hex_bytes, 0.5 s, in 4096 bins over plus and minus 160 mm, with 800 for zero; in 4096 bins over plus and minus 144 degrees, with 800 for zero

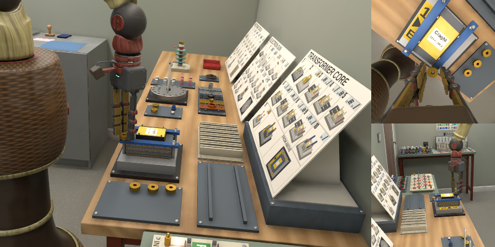R -123 396 814, -1 100 1, 64 1 -77, 33. Base. Camera 498, 4 41 91, 100 -9 0

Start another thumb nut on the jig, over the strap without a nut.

78D9346C17FB7FC6FDB83800800800
